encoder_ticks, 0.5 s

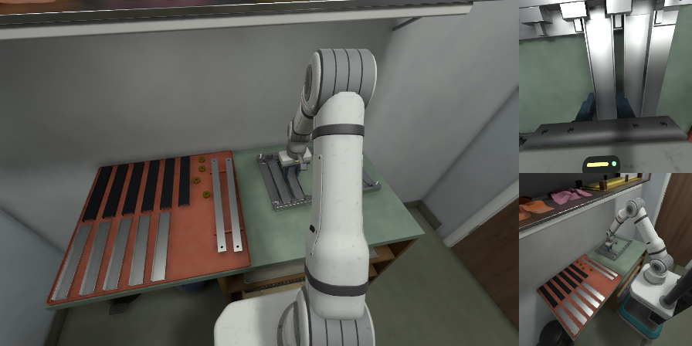R joints 12 39 105 2 32 -16, 593 -107 847, 8 0 -100, -5 100 0, 37. Torso joints 488. Base. Camera 2 135 1519, 67 -13 -73, -19 -98 0
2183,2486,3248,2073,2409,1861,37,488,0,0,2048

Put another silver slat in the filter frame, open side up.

2182,2492,3253,2074,2394,1859,53,488,0,0,2048
